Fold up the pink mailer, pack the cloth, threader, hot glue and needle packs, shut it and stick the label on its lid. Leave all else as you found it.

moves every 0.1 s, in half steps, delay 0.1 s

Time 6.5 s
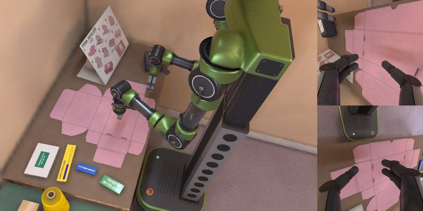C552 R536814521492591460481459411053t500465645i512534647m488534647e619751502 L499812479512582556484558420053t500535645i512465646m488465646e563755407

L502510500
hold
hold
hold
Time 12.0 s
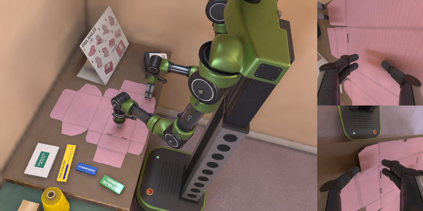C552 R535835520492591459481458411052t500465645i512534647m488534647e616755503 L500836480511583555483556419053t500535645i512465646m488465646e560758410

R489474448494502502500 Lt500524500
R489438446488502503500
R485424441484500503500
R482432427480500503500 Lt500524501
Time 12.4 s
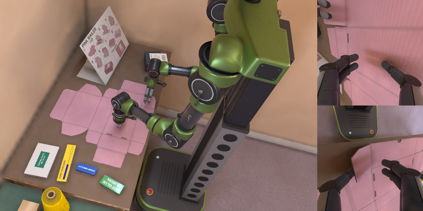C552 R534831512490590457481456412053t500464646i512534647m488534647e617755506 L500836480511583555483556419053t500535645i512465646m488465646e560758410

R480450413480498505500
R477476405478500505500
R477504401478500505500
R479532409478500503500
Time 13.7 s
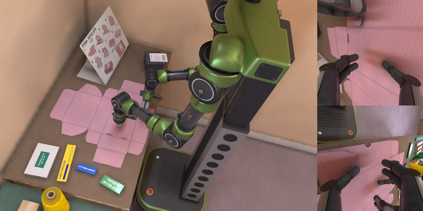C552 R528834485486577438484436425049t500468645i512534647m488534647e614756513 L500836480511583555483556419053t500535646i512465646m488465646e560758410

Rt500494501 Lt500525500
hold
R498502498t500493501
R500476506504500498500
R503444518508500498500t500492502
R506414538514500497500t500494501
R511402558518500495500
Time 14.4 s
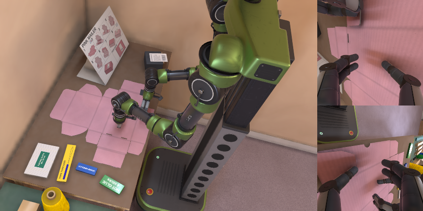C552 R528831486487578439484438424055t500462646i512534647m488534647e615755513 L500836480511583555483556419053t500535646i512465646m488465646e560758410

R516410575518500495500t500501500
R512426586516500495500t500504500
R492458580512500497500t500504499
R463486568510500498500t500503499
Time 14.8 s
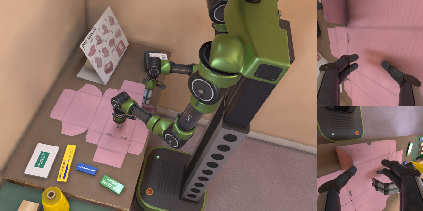C552 R530817496488583446483445418056t500461646i512534647m488534647e619754511 L500836480511583555483556419053t500535646i512465646m488465646e560758410

R431510561510500498500
R405522565510500498500 L502520498502500498500
R391528569510500498500
R385530572510500500500 Lt500525499
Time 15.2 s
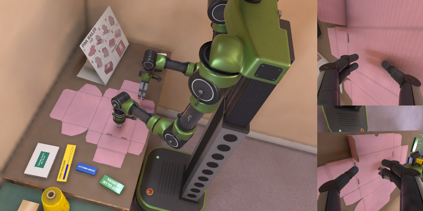C552 R524815506489586450482449416053t500464645i512534647m488534647e610757508 L500836480511583555483556419053t500535646i512465646m488465646e560758410

R383532572508502500500
R385532570508502500500
R385534572510500500500
R387536570510500498500 Lt500525500
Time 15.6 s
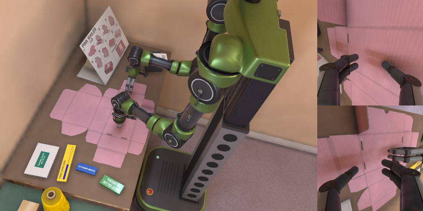C552 R504821518490588454482453414053t500464645i512534647m488534647e590759511 L499836480511583555483556419053t500535645i512465646m488465646e559758410

R395542565510500498500
R409544557508500498500
R436546539
R459546524506500500500
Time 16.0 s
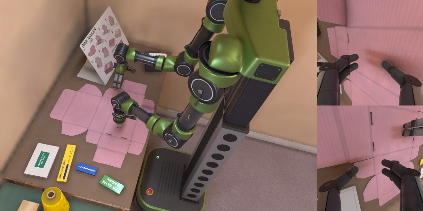C552 R489827528491590458481457412053t500464645i512534647m488534647e571757516 L499836480511583555483556419053t500535645i512465646m488465646e559758410

R481550511
R492550504
R496544496
R498532490
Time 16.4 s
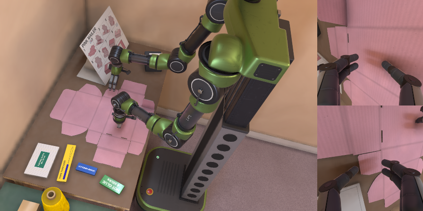C552 R482835532492591460481459411053t500464645i512534647m488534647e564755518 L499836480511583555483556419053t500535645i512465646m488465646e559758410

R495518484
R495510476
R495508472
R495506472t500498501
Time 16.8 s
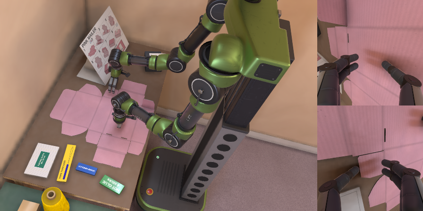C552 R481838531491592461481460410052t500466645i512534647m488534647e562754518 L500836480511583555483556419053t500536645i512465646m488465646e559758410

R497496478
R499484484
R499462480t500500501
R497438474t500502501
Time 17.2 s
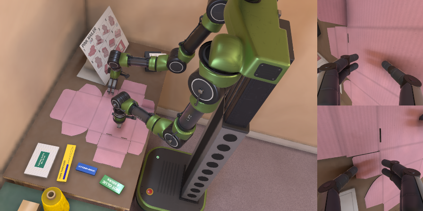C552 R481838528491592461481460410055t500462645i512534647m488534647e563754517 L499836480511583555483556419053t500535645i512465646m488465646e559758410

R492422460t500504500 Lt500524501
R490422450t500507500
R492432458t500510499
R497448480t500511499
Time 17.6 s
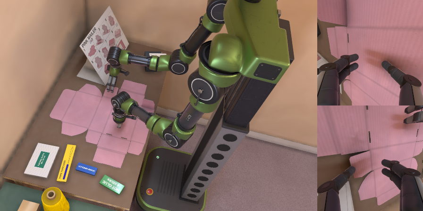C552 R480827524491592461481460410060t500457646i512534647m488534647e565755515 L499836480511583555483556419053t500536645i512465646m488465646e559758410

R507488526t500511499
R513530567t500502500
R516578577t500498500 Lt500525500
R511606556
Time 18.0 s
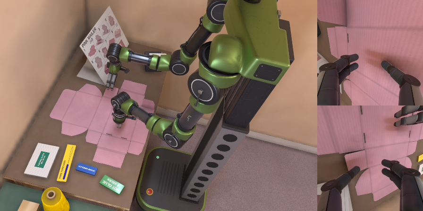C552 R480822523491592461481460410049t500468645i512534647m488534647e566755516 L499836480511583555483556419052t500535646i512465646m488465646e559758410

R502592506t500497500
R492554464500500500500
R489496446496500500500t500499500 Lt500525500
R487452447492500502500
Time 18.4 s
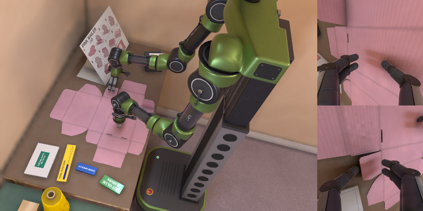C552 R482836531492591460481459411052t500465646i512534647m488534647e563754517 L499836480511583555483556419053t500535646i512465646m488465646e559758410

R489428444486500503500 Lt500526500
R487426435482500505500
R484442419478500503500
R479462407478500503500 Lt500526499
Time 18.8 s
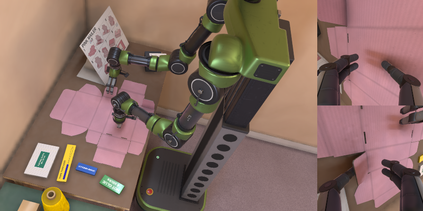C552 R479828521490589455482454413054t500463646i512534647m488534647e565755516 L499836480511583555483556419053t500535646i512465646m488465646e559758410

R477490401478500503500t500502500
R477516403478500505500
R482546415478500505500
R485564431480500505500
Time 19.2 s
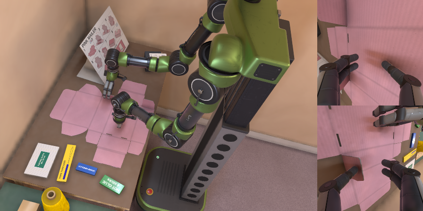C552 R476825506488583445483444419054t500464646i512534647m488534647e564755514 L499836480511583555483556419053t500535645i512465646m488465646e559758410

R492560452486500503500
R495546472
hold
R500512496498500500500t500501499 Lt500526500
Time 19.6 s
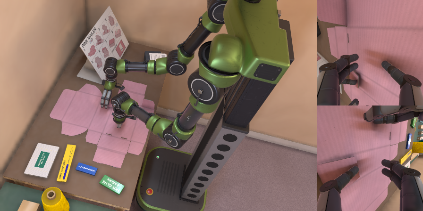C552 R474833496487577438484436424052t500465646i512534647m488534647e561754513 L499836480511583555483556419053t500535645i512465646m488465646e559758410

Rt500498500
R500508496
Rt500496501
hold
Rt500495501
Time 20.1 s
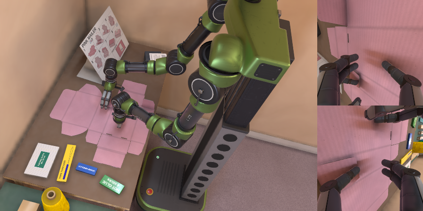C552 R474834496487577438484436425049t500468644i512534647m488534647e560754513 L499836480511583555483556419053t500536645i512465646m488465646e559758410

Rt500494502
R502490502502500500500t500493502
R503460512506500498500
R507430528512500497500t500493501 L502510496
R508406548516500497500 L504494496
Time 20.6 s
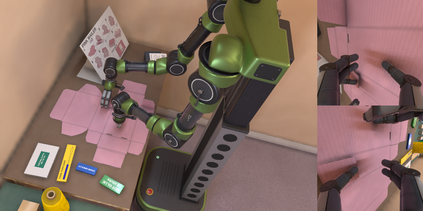C552 R474831497487578439484438423055t500463646i512534647m488534647e561754513 L499836480511583555483556419053t500535645i512465646m488465646e559758410

R513404565518500497500 L504474496
R518414583516500495500t500502500 L504456496
R525440567514500495500t500504500 L493456486t500516499
R529470529508500498500t500504499 L477468471500500500500t500499500
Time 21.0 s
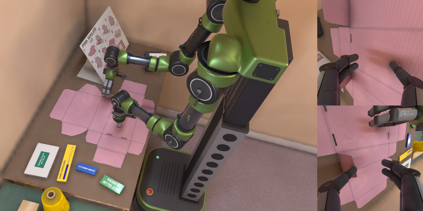C552 R476817508488584446483445418056t500461646i512534647m488534647e565755513 L499832480512582555483557419075t500557646i512465646m488465646e561758409

R539502480502500500500 L453486448494500502500t500481500
R548524448498500500500 L430498425490500502500t500479500
R555538427496500500500 L414504412488500503500t500484499
R562546421 L405508403488500503500
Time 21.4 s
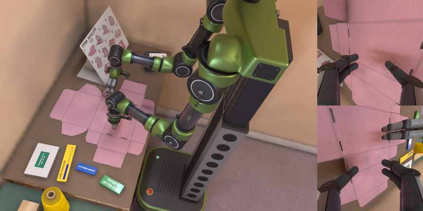C552 R482817506489585448482447417053t500465645i512534647m488534647e570757513 L492829472511584553483554418059t500541646i512465646m488465646e560758409

R566550419496500500500 L403508401488500503500
R568552419494500500500 L405508397486500505500
R564552425 L409508400486500505500t500499500
R557548435496500502500 L415508408486500505500
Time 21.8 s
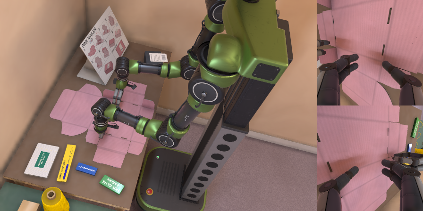C552 R492825493489583446482445419053t500465645i512534647m488534647e580758511 L476831456510587548482549415054t500536645i512465646m488465646e552757410

R544544452496500502500 L428510423486500503500
R530540466 L445512441486500503500
R519536479 L464510462
R511536489 L483508479
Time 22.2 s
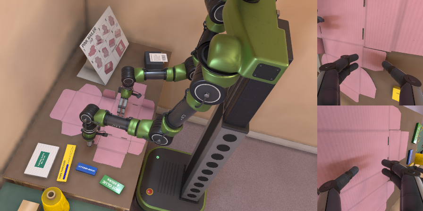C552 R499832485488582445483443419053t500465645i512534647m488534647e586759511 L465833444509590542481543412054t500536645i512465646m488465646e544755411

R506534496
R502532496
R500526496
R502522494
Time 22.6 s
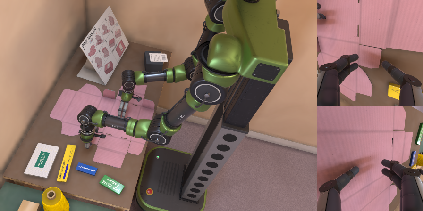C552 R499837484488582444483443420050t500467644i512534647m488534647e586759510 L463833442509591540481541411054t500536645i512465646m488465646e542755411

R502522492t500496502
Rt500493503
Rt500490503
Rt500487503
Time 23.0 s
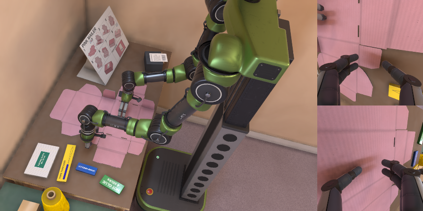C552 R499838484488583445483444419044t500473643i512534647m488534647e585758510 L463833442509591540481541411054t500536645i512465646m488465646e542754411

Rt500485504
Rt500483504
Rt500482504
R502516492t500480503
Rt500479503 L498500500
Rt500478503 L496500500
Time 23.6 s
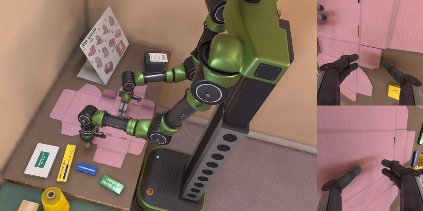C552 R499838484488583446483444419046t500472644i512534647m488534647e585759510 L463833442509591540481541411054t500536645i512465646m488465646e542755411

Rt500477503
Rt500476503
Rt500475502
Rt500474502
Rt500473502
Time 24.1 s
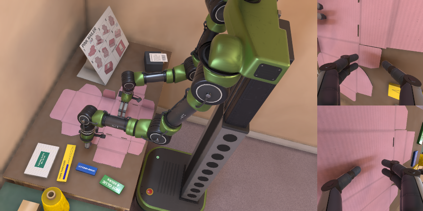C552 R499837484488583446483445419048t500470645i512534647m488534647e585759510 L463833442509591540481541411054t500536645i512465646m488465646e541754411

Rt500472501 L500502500
Rt500471501 L500518500
Rt500470501 L500532502
L500536506498498500500
Rt500470500 L500530510
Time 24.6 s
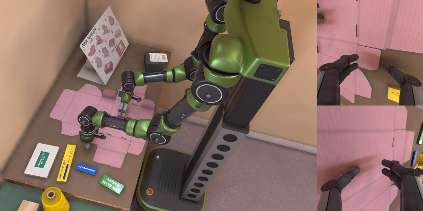C552 R499837484488583446483444419049t500469645i512534647m488534647e585759510 L463836442509591540481541411054t500536645i512465646m488465646e541754411

Rt500469500 L503518516
L503510520500500500500
Rt500469500 L507508526
Rt500469499 L505506526
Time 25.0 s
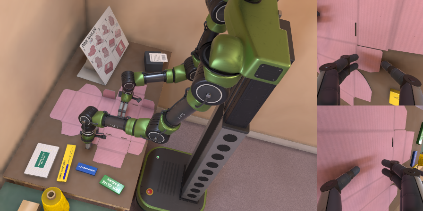C552 R499837483488583446483444419050t500468645i512534647m488534647e585758510 L463838444508592539482540410052t500534645i512465646m488465646e539754412

Rt500468499 L505496520t500502501
L503484514
Rt500468499 L505460516
L505436524
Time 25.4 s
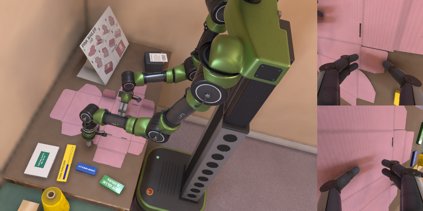C552 R499837483488583446482444419050t500467645i512534647m488534647e585759510 L464837447508592539482540410055t500538646i512465646m488465646e540754413

L508424538t500497500
Rt500468499 L510424550t500495500
Rt500468499 L508432540t500493499
Rt500468499 L503448518t500492499
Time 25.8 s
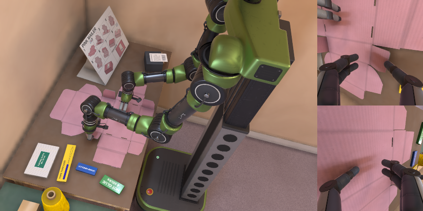C552 R499837483488583446482444419051t500466645i512534647m488534647e585759510 L465826452508592539482540410059t500541646i512465646m488465646e542754413

L493488470t500493499
L483530431t500499500
Rt500467499 L482580423t500501500
L487606445t500502500
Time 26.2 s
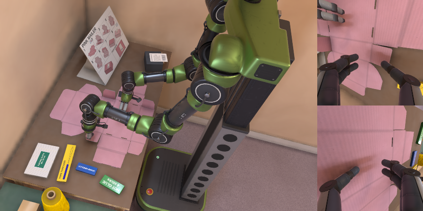C552 R499837483488583445483444419051t500467645i512534647m488534647e585759510 L464824447508591540482541410051t500534645i512465646m488465646e543755413

L498592494
L508554538
L511496556504500500500
L511454554510500500500
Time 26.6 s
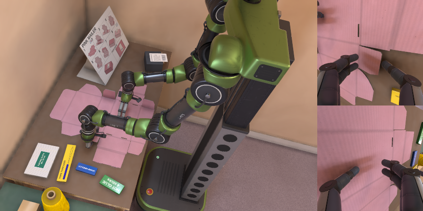C552 R499837483488583446482444419051t500467645i512534647m488534647e585759510 L464837446509591540482541411053t500535645i512465646m488465646e540754412

L511430556516500497500
L513426565518500497500
L516442583520500495500
L517462595520500495500
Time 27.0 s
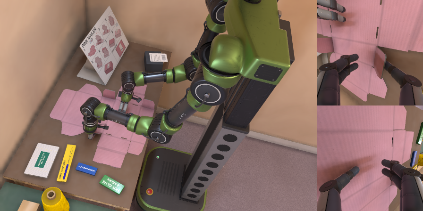C552 R499837483488583446482444419051t500466645i512534647m488534647e585759510 L466827455509588547482548414054t500537645i512465646m488465646e542755413

Rt500467498 L519492599522500495500
Rt500466498 L517516597522500495500t500498500
L516546585522500495500
L514562571520500495500
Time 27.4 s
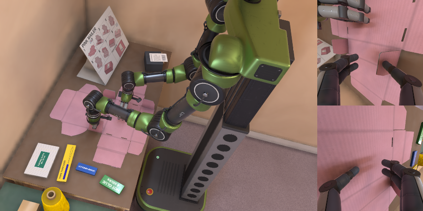C552 R499837483488583446483444419051t500466644i512534647m488534647e585759510 L469825471511582557483558420054t500536645i512465646m488465646e542754416

L510560548
Rt500467499 L505546528508500498500
L503526514504500500500
Lt500499501
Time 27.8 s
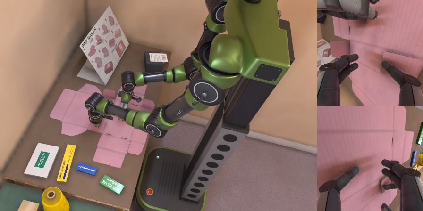C552 R499837483488583446482444419051t500466645i512534647m488534647e585759510 L471834478513577562485564425052t500534645i512465646m488465646e538752419

L500508502t500501501
Lt500502501
Lt500503501
Lt500504501
Lt500505501
Rt500468499 Lt500506501
L498490498498500500500t500507501
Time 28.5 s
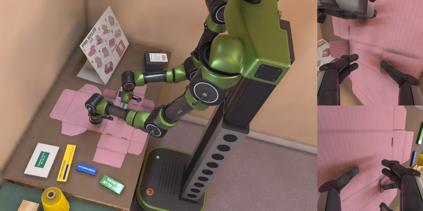C552 R499837483488583446483444419051t500466645i512534647m488534647e585759510 L471834478513577563484564425050t500532645i512465646m488465646e538752419

L495458488494500500500t500508501
L493428472488500503500
L488406453484500503500
L487406435482500503500
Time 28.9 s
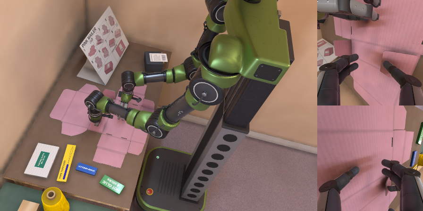C552 R499837483488583445482444419051t500466644i512534647m488534647e585759510 L470827476512579560484561422057t500539646i512465646m488465646e540753418

L482416419482500503500t500498499
L476440429490502502500t500496499
L466466460504502502500
L454490496520506501500
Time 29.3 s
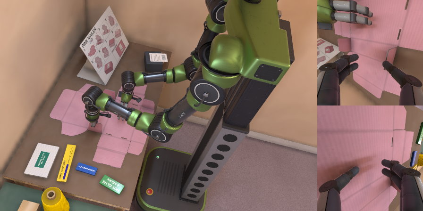C552 R499837483488583445483444419051t500466644i512534647m488534647e585759510 L467815465510584553482554418055t500537645i512465646m488465646e543755415

L443508521534508502500
L439520529542508504500
Rt500469500 L443532529546508506500
L453540524546506508500
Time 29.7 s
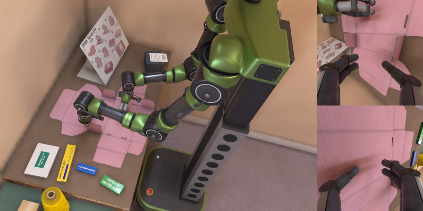C552 R499837483488583445482444419051t500466644i512534647m488534647e585759510 L459815467512573567479568430054t500536645i512465646m488465646e537753414

L465548518549504510500
L479550513547502510500
L490550506545500510500
L498544504536498508500
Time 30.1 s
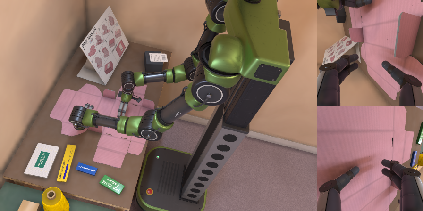C552 R499837483488583446482444419051t500467645i512534647m488534647e585759510 L454821470512556582474581448054t500536645i512465646m488465646e531751413

L504536500528498509500
L510524500520498505500
L520514497510498504500
L530498495
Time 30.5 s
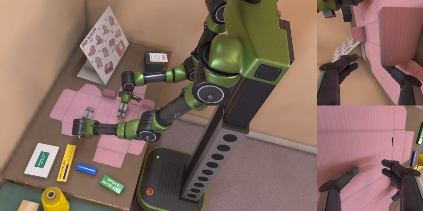C552 R499837483488583446482444419051t500467645i512534647m488534647e585759510 L454827471510541591470588463054t500536645i512465646m488465646e529750411

L538476494500498498500
L546460494500500496500
L554448491500500494500
L566450491500500492500
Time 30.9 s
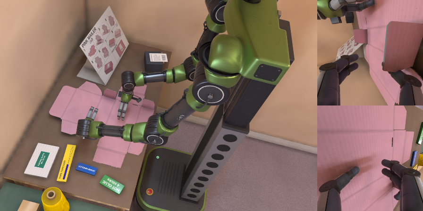C552 R499837483488583446482444419051t500467645i512534647m488534647e585759510 L460823470509540591471589464054t500536645i512465646m488465646e537753409

L576456488500500490500
L584468488498500490500
L589480486497500488500
L589494486499500488500
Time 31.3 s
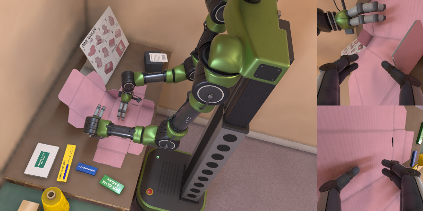C552 R499837483488583446482444419051t500467645i512534647m488534647e585759510 L470815468510540591473589463052t500535645i512465646m488465646e549757407

L585508486499500488500t500501501
L576516488t500502501
L560522491500500492500
L542520494t500504500
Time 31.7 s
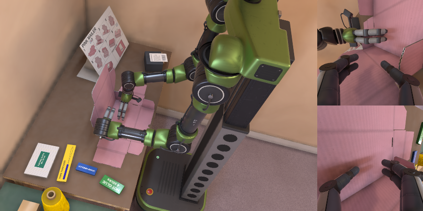C552 R499837483488583446483444419051t500467645i512534647m488534647e585759510 L483815465512541590477590462051t500533646i512465646m488465646e561758404

L524514497
hold
Lt500505500
Lt500506500
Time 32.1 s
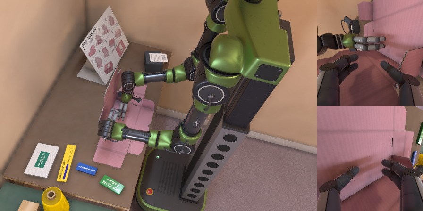C552 R499837483488583446483444419051t500467645i512534647m488534647e585759510 L487816464513541590477590462050t500532645i512465646m488465646e566759403

Rt500468499 Lt500507501
L502508502502498496500t500508501
L498496500t500508501
L490484498t500508500
L456472504502500500500t500508500
L419466514502500504500
L389472523502500506500t500502500
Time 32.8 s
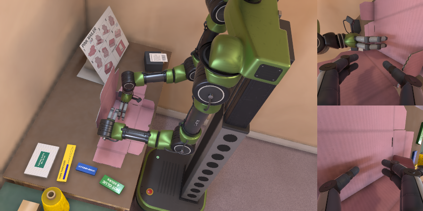C552 R499837483488583446483444419051t500466645i512534647m488534647e585759510 L486814464512541590478590462057t500539646i512465646m488465646e565759403

L387480524500500506500t500499500
L430478509494500504500t500498500
L487476489486498503500t500496500
L544486466474498499500t500496500
